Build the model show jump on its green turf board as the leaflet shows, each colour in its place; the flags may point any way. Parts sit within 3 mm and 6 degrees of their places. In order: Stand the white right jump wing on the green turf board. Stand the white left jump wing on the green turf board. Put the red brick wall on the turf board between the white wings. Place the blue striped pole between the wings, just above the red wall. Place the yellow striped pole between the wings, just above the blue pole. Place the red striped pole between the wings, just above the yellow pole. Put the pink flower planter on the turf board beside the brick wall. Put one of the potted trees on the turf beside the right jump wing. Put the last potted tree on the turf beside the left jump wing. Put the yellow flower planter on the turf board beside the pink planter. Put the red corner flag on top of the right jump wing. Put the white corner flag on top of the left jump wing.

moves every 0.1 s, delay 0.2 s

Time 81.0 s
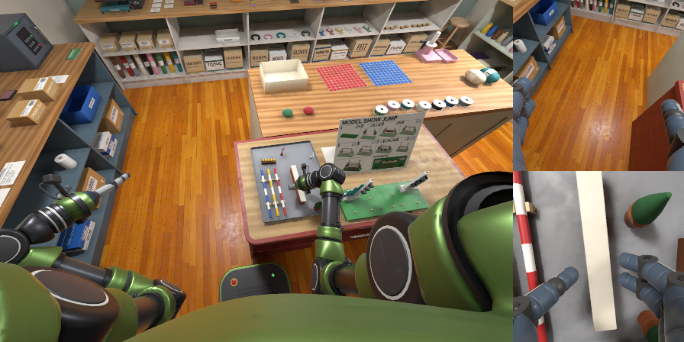C559 R552711353501596530599494514040t500471646i512528647m488528647e553657254 L386625312473558577594500533126t500575645i512426647m488426647e437657239

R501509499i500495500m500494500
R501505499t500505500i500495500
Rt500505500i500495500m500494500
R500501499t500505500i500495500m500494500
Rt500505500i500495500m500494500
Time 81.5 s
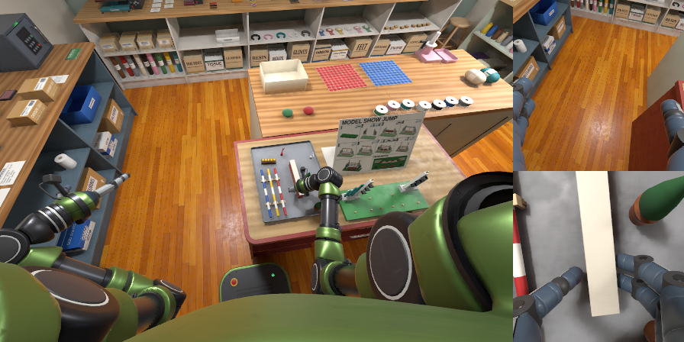C559 R552717353501595530599494514030t500476646i512524647m488522647e553657254 L386625312473558577594500533126t500575645i512426647m488426647e437657239

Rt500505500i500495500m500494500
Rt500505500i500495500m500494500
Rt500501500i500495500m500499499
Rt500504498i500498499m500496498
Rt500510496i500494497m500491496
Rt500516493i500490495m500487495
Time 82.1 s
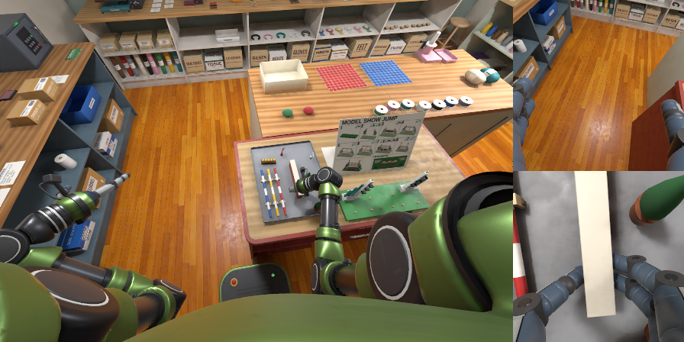C559 R552717353501595530599494514019t500481646i512517647m488517647e553657254 L386625312473558577594500533126t500575645i512426647m488426647e437657239

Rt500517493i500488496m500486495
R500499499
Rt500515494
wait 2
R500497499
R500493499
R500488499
